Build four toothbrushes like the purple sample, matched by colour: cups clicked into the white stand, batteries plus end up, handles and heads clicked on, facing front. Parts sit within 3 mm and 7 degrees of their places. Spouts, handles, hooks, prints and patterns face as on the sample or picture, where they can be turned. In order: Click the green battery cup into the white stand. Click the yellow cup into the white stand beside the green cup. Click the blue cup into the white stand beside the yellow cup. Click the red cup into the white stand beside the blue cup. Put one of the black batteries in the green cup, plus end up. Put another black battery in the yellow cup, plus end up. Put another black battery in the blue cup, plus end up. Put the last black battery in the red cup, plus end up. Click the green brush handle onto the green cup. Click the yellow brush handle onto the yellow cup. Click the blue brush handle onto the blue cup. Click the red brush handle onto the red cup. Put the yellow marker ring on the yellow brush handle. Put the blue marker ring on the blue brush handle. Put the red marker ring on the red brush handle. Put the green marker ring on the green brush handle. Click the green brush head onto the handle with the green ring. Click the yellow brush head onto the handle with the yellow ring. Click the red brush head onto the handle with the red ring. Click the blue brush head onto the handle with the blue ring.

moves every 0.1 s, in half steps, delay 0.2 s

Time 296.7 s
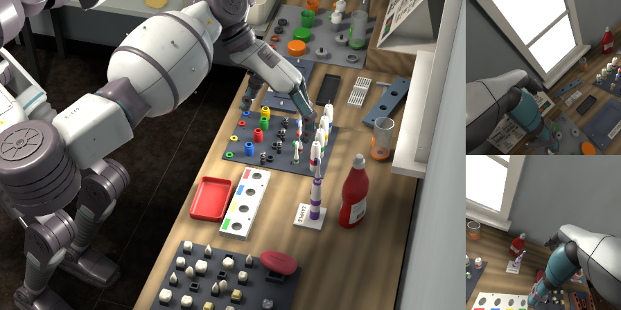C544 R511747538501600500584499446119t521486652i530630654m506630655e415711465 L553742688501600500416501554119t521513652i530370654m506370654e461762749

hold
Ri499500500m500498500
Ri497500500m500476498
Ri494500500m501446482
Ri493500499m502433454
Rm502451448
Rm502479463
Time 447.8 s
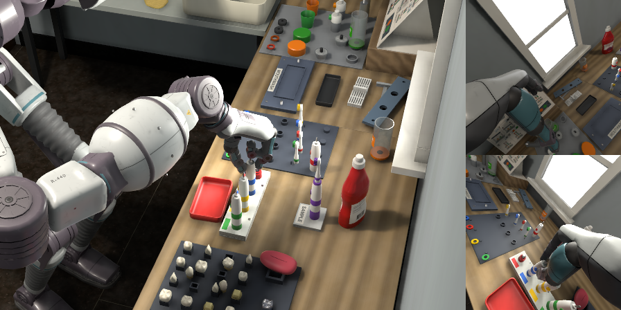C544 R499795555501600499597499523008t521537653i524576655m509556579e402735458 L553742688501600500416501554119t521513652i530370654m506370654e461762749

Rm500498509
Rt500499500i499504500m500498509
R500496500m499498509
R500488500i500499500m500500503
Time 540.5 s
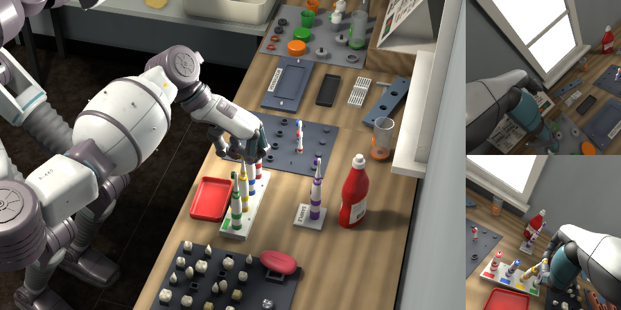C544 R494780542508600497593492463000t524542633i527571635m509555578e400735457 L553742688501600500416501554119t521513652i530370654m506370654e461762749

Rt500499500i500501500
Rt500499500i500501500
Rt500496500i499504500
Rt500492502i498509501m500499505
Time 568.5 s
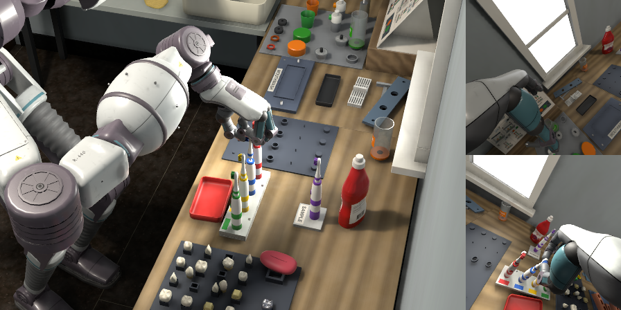C544 R498779555507600496592492461000t524542632i527570635m509555579e414734465 L553742688501600500416501554119t521513652i530370654m506370654e461762749

R500514500
R500512500500500500500
hold
R500508500
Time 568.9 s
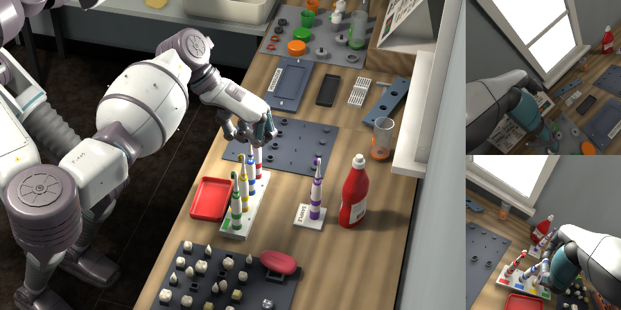C544 R498780555507600497592492461000t524542632i527570635m509555579e414735465 L553742688501600500416501554119t521513652i530370654m506370654e461762749

hold
hold
R502500499
hold
R500502500
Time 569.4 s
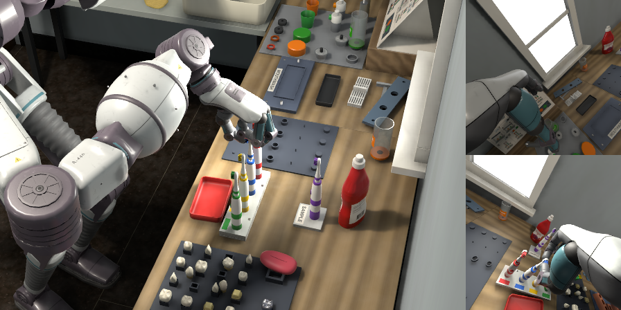C544 R498780555507600496592492461000t524542632i527570635m509555579e414735465 L553742688501600500416501554119t521513652i530370654m506370654e461762749

hold
hold
hold
R500500500
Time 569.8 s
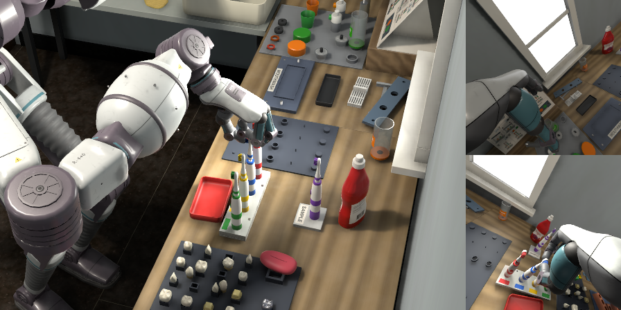C544 R498780555507600496592492461000t524542632i527570635m509555579e414735465 L553742688501600500416501554119t521513652i530370654m506370654e461762749

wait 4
R500504500t501503499i501496498
R500506500t500499500i500499500
R500508500i500501500
hold
Rt500499500i500502500
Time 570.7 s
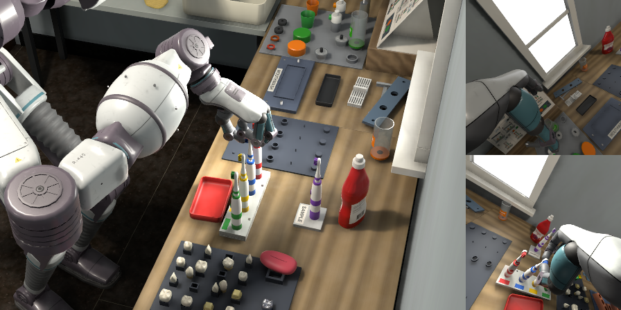C544 R498780555507600496592492461002t524541632i527570635m509555579e414735465 L553742688501600500416501554119t521513652i530370654m506370654e461762749

Rt500498500
Rt500494501i499507500m500500501
Rt500492501i498510500m500499507
Rt500495501i499507500m500498509
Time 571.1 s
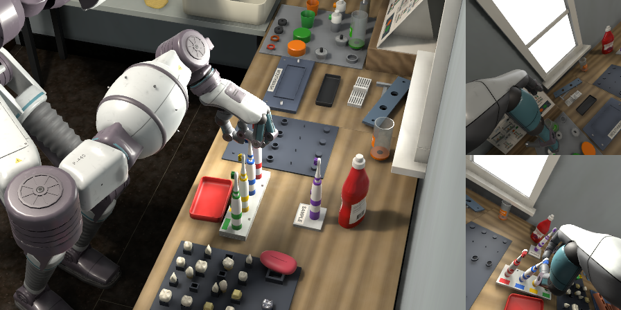C544 R498781555507600496592492461005t524539632i527573635m509555579e414736465 L553742688501600500416501554119t521513652i530370654m506370654e461762749

Rt500499500m500499509
R501496502t500502500m500500507
R502490503501500502500t500502500
R502488509502500503500m500501503
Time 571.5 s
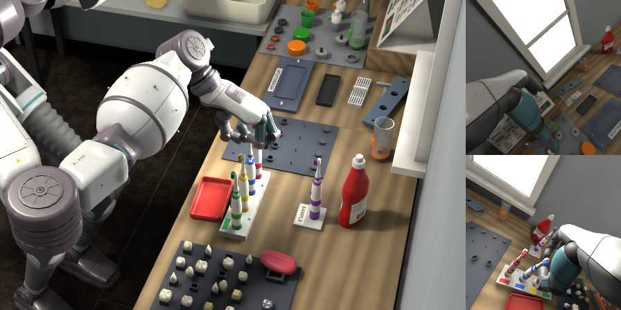C544 R498781555507600497592492461012t524535633i526580635m509554591e414736465 L553742688501600500416501554119t521513652i530370654m506370654e461762749

R503492518503500508500
R502496523504500509500
R502498523504500509500
R496500518
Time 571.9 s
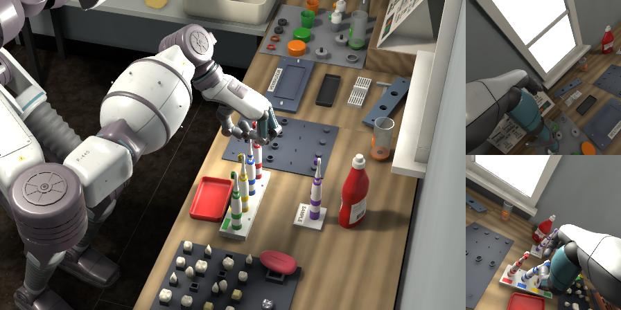C544 R498779559502600499592498461011t524536633i526580635m509555593e417735467 L553742688501600500416501554119t521513652i530370654m506370654e461762749

R490502513502500503500
R486502508
R488502507e500496500
R491506504
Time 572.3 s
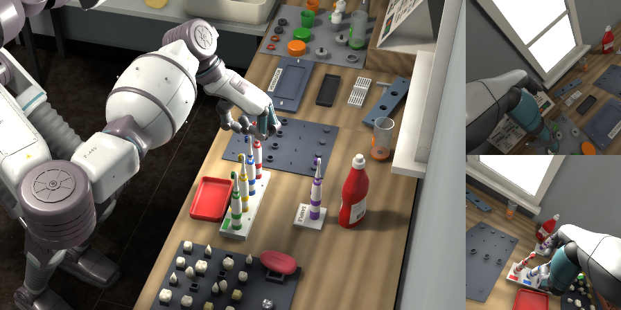C544 R496779561500600501592500461011t524536633i526580635m509555593e419736468 L553742687501600500416501554119t521513652i530370654m506370654e461762749

R494512502
R496518501
R500516500
R500520500
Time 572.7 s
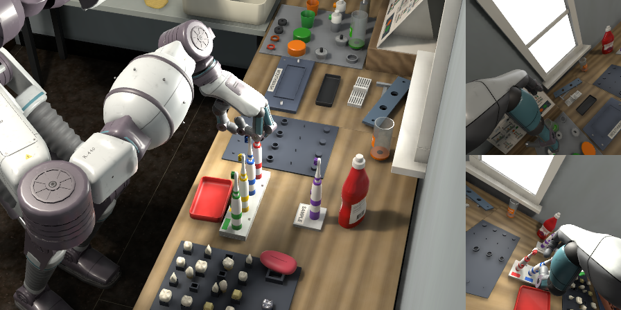C544 R495781562500600500592500461011t524536633i526580635m509554592e418736468 L553742688501600500416501554119t521513652i530370654m506370654e461762749

R502524499m500500503
R502528499
R502532499
R502536499m499501505
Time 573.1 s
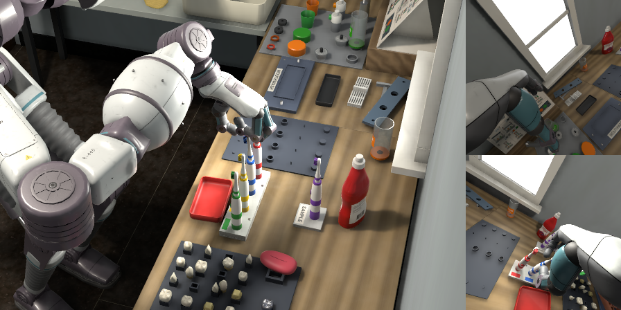C544 R495782562501600499592498460011t524536633i526580635m509554590e419737468 L552742688501600500416501554119t521513652i530370654m506370654e461762749

R500534500m499501506
R499536498
R499536498m500501507
Rm500502508
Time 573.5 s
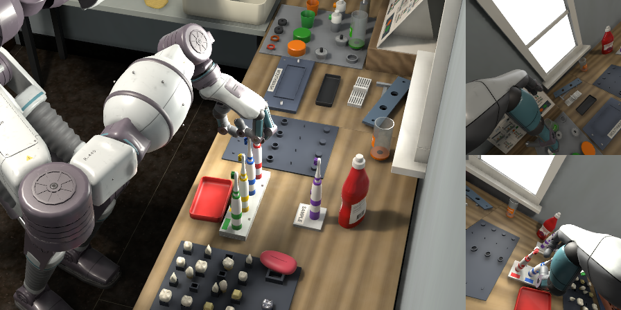C544 R496783562502600499592497460011t524536633i526580635m508554589e419738469 L552741688501600500416501554119t521513652i530370654m506370654e461762749

hold
Rm500502509
R497524500
R497506500m499501509e495494494
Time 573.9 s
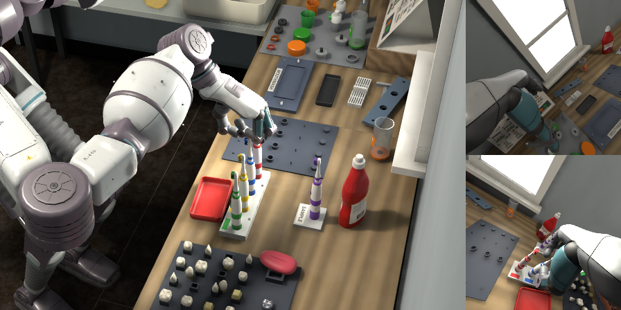C544 R496783562503600498592497461011t524536633i526580635m509554590e419738469 L552742688501600500416501554119t521513652i530370654m506370654e461762749

R497484500
R500464500
R500460500m500501499
R500476500m500500496
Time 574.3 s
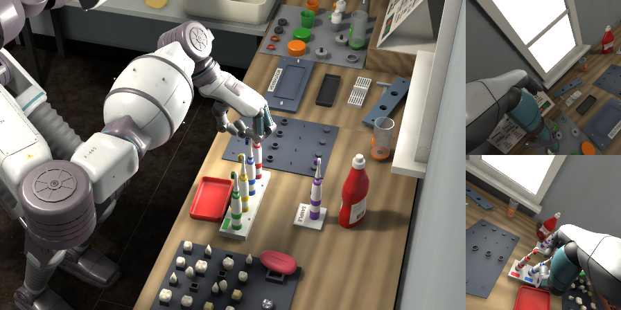C544 R495778562501600500592500461011t524536633i526580635m508555599e419735468 L553742687501600500416501554119t521513652i530370654m506370654e461762749

hold
Rm500499497
Rm501499498
hold
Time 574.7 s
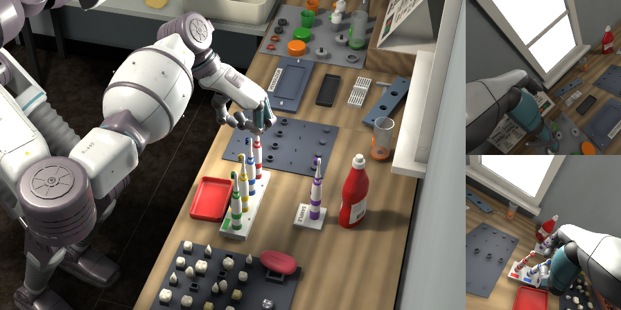C544 R495776562500600501592500461011t524536633i526580635m508555595e419734468 L553742688501600500416501554119t521513652i530370654m506370654e461762749

R500496500t500497500i499503500m500500499
R499492498t500494500i499506500
R496482495t500491500i499509500
R488460487499500498500t500492500i499508500
